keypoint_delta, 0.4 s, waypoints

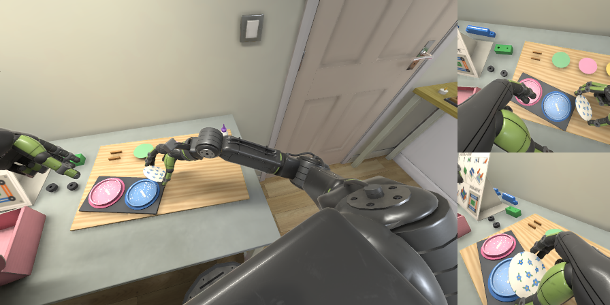R -227 472 309, -52 76 -38, -66 -7 75, 74, tips 15 1 125, 24 91 126, 6 90 125, -10 40 64, -22 40 58. L -341 316 221, 54 84 0, 67 -43 -61, 86, tips 15 4 125, 24 -97 126, 6 -97 126, -10 -40 66, -21 -39 59. Base. Camera 588, 0 77 64, 100 0 0

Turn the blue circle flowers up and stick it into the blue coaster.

R416501457586549571574553546t500501500i500500500m500499500r500500500l500500500 L494469487453539477454505508t500500500i500501500m500500500r500500500l500500500 B500500500
